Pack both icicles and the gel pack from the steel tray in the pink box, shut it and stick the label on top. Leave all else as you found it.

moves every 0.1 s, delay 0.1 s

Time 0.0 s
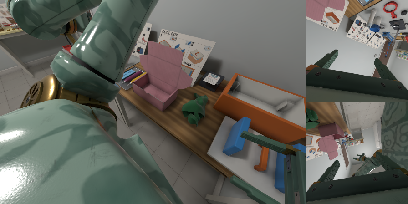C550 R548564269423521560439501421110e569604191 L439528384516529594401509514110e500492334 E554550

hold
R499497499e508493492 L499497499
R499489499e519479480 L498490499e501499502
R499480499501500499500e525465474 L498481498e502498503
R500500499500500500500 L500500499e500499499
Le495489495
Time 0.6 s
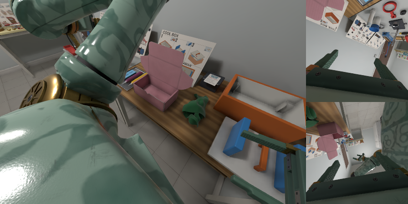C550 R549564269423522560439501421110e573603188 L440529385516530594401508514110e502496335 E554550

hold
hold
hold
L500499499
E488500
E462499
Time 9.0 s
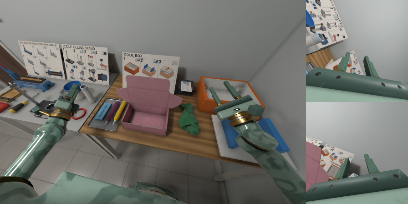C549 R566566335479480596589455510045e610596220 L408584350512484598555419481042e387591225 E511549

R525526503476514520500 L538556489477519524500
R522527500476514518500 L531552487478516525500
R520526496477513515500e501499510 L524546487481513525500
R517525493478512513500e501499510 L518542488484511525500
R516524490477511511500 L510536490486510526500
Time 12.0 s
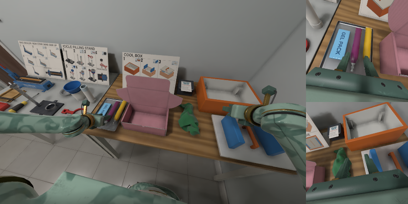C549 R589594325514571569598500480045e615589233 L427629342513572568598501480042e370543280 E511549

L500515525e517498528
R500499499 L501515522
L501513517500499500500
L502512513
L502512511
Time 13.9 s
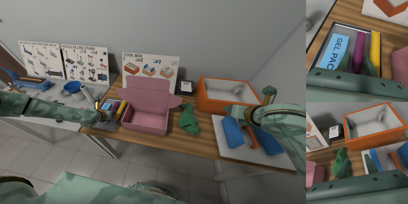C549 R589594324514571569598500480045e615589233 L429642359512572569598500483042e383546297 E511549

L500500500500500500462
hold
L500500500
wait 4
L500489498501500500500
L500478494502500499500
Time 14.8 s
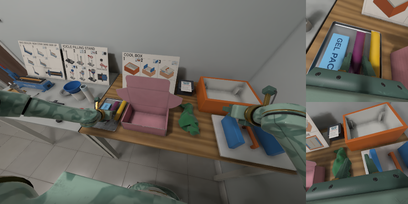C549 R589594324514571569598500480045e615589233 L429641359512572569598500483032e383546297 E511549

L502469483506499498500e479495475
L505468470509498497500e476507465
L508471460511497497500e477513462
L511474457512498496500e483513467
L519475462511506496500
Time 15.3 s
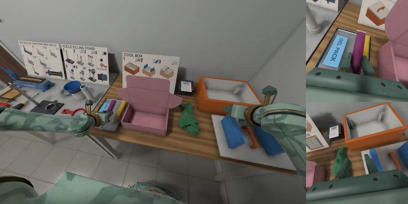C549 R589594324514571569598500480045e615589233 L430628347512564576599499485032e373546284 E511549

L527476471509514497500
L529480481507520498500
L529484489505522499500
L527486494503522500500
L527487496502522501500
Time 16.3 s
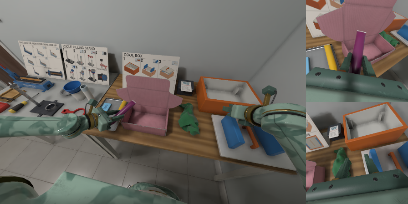C549 R589594324514571569598500480045e615589233 L456612333561551560569501428032e368544274 E511549

L522490501501522502500
L521489501501522501500
L520490501500521501500
L519492500500519502500e513491522
L517493500501517502500e510499516
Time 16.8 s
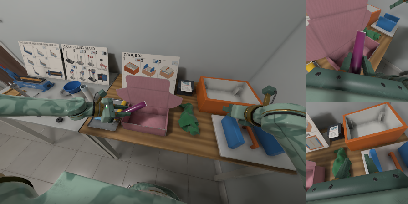C549 R589594324514571569598500480045e615589233 L469606334580552530533504406032e373538285 E511549

L513495499501514501500e508502512
L510495500500511500500e506503509
L505496500
hold
hold
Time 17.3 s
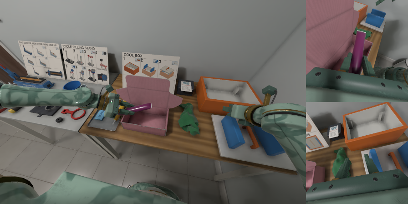C549 R589594324514571569598500480045e615589233 L474604334583553514514504401032e377538291 E511549

hold
hold
L502499499501501500500
L505498495501504501500
L509497490501507503500e506498507
L513497486501510504500e507498509
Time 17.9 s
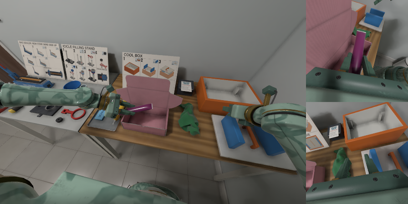C549 R589593324514571569598500480045e615589233 L476603333583554512510505401032e377538292 E511549

L517497481502514506500e510500512
L519498476503518508500e512502514
L519499473504520510500e513508514
L517502473506520511500e513515513
L514504479508518512500e512521511
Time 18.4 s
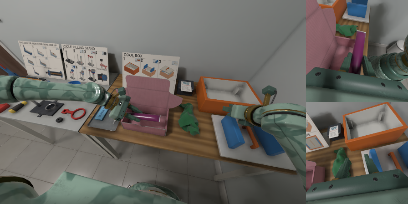C549 R589594324514571569598500480045e615589233 L485603321575566491480510403032e382539298 E511549

L510505487508515512500e512526509
L507506496509511511500e513529507
L505506505510505511500e515530506
L504504516511499512500e516532505
L503501525510494512500e519532505
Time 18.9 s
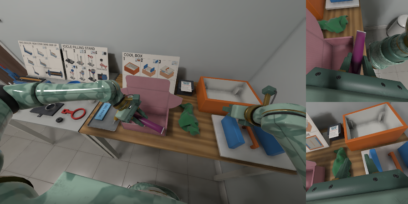C549 R589594324514571569598500480045e615589233 L489606319556582489458517411032e389552302 E511549

L501499532509489511500e520530504
L498496534508486510500e519526504
L495494532507485509500e518520503
L495493527505487507500e516515503
L495494520503489505500e512510503
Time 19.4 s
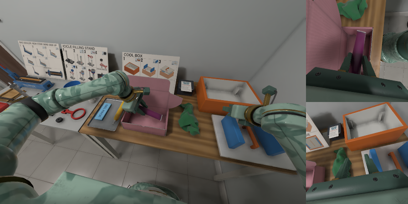C549 R589594324514571569598500480045e615589233 L488606333540591509471522407032e399566304 E511549

L496496513502492504500e508506503
L497497507501496502500e505503502
L499498502
hold
hold
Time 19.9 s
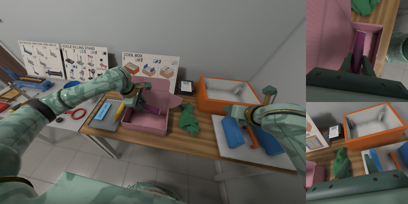C549 R589593324514571569598500480045e615589233 L486604339533593517481524405032e403569305 E511549

L504508501
L508518504
L511527506
L512532506501500500500
L511537506
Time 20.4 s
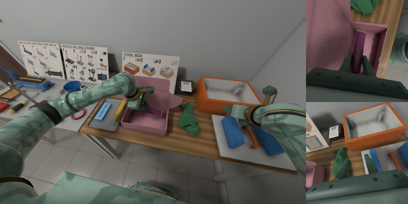C549 R589593324514571569598500480045e615589233 L490612341533593516481524405032e406573305 E511549

L510537506
L507533505
L502528503
L498523501
L495519501
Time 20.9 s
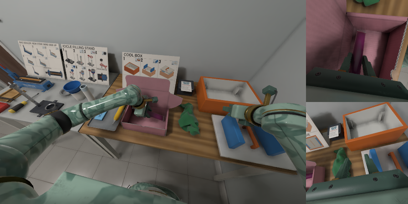C549 R589593324514571569598500480045e615589233 L493630344533593517481524405032e411582302 E511549

L495517500
L495517500
L496518499
L498516500
L499509499
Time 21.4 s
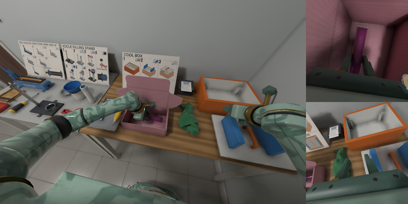C549 R589593324514571569598500480045e615589233 L491639344534593517481524405032e411586298 E511549

hold
hold
L500500500
L500501500500500500511
hold
hold
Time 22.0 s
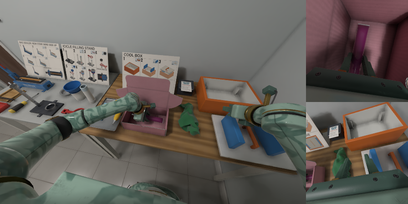C549 R589593324514571569598500480045e615589233 L491641344534593517481524405036e411586298 E511549

L500499500
L499497500
L496489498
L493480496
L490472494
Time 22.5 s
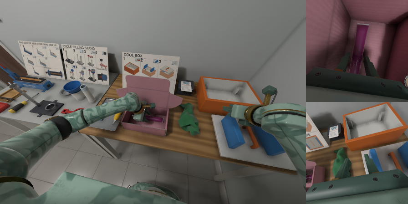C549 R589593324514571569598500480045e615589233 L490640344533593517481524405043e410586298 E511549

L489469493500499500500
L489472494499495498500
L491477496499489494500
L493483498498484491500
L494487498498480488500
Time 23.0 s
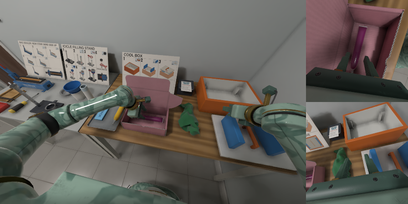C549 R589593324514571569598500480045e615589233 L485626342535591520490525404043e402580298 E511549

L494489498498478487500
L493490498498478487500
L491490498497478487500
L489490498497478487500
L486490498497478488500
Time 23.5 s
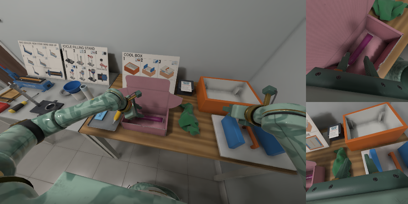C549 R589593324514571569598500480045e615589233 L481620341544584532532519407043e393580290 E511549

L482490497497478488500
L476492497497478488500e480497475
L470495498497477489500e478493473
L462499500497477490500e475486472
L456503501497477490500
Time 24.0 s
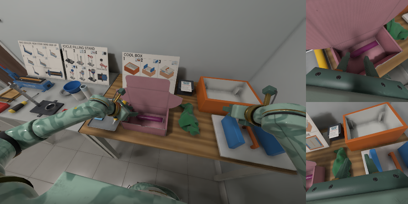C549 R589593324514571569598500480045e615589233 L470616340545576547570503428043e383578278 E511549

L451509503497477490500
L448514505497477490500
L449518506497479491500
L454519506498481493500
L467516506499485495500
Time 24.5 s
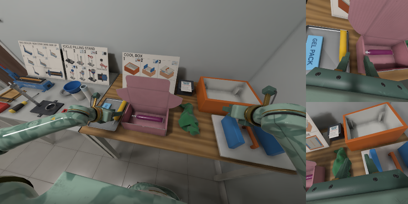C549 R589594324514571569598500480045e615589233 L445621342536571560592486463043e370566265 E511549

L481511505499490496500
L491506504499494498500
L496503502
L499501500500499500500
hold
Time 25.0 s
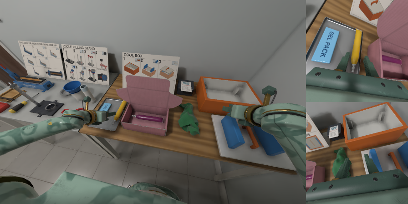C549 R589594324514571569598500480045e615589233 L435626344529570565596479479043e369566261 E511549

L500500500
hold
L500501501
L503506507500499500500
L506511514
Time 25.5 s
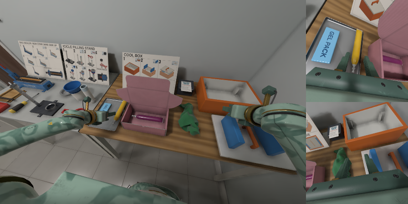C549 R589594324514571569598500480045e615590233 L435627345529570565596479479043e369566261 E511549

L508516520501499500500
L509519522500499500500
L510519521500499500500
L509517518
L507516515
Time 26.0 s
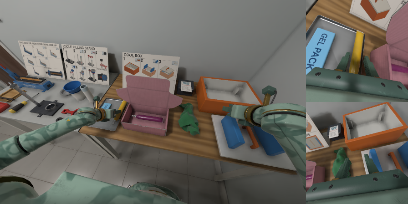C549 R589594324514571569598500480045e615589233 L439635354528570565596479481043e377579265 E511549

L505513513
L503507507
hold
hold
L500500499500500500460
L500500500500500500460
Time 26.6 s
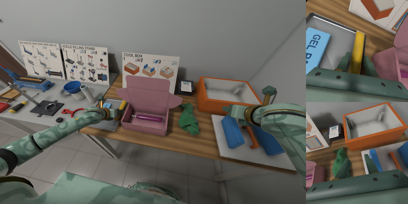C549 R589594324514571569598500480045e615590233 L441641359528570565596479481043e382585268 E511549

L500500500500500500462
hold
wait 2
L500489500
L498479498500501501500
L494471493499505503500
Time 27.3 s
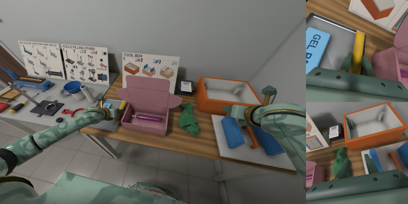C549 R589594324514571569598500480045e615590233 L441641359528570565596479481031e382584268 E511549

L488468485498510506500
L484466476497515508500
L482466468496519510500
L486467463495520511500
L493470462495521511500
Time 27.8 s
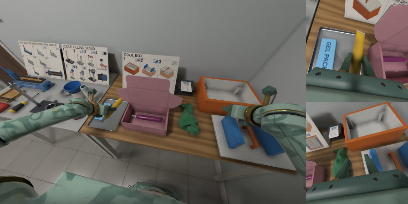C549 R589594324514571569598500480045e615589233 L435623350532576557592489463031e370561269 E511549

L504474465495522510500
L514478468494522509500
L523483473494522508500
L530486478495523507500
L537490484495523506500
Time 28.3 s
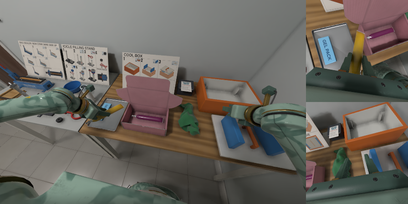C549 R589594324514571569598500480045e615590233 L437611334535586538575498434031e366545268 E511549

L542492488495523505500
L546493493495523504500
L548494496496524504500
L548495499496524504500
L547496502496523504500
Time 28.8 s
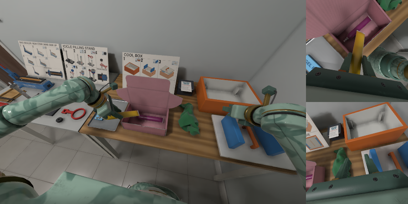C549 R589594324514571569598500480045e615589233 L460606327537592511538496408031e379567284 E511549

L546497505497523504500
L544498506497523503500
L538498507497521503500
L531499508498519503500
L520500506499514502500
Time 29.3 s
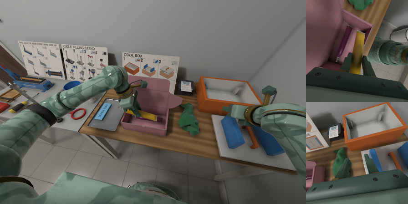C549 R589594324514571569598500480045e615589233 L482605329532594491501490400031e404572304 E511549

L511501504500509501500
L504501502500505501500
L502500501
L501500500500501500500
hold
